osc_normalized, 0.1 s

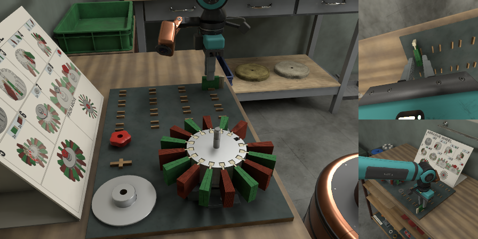R 683 -129 62, 0 0 -100, -12 99 0, 22. Camera 755 647 441, 2 -82 -57, -100 -1 -1

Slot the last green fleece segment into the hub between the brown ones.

[0.000, 0.000, -0.019, 0.000, 0.000, 0.000, 0.59]
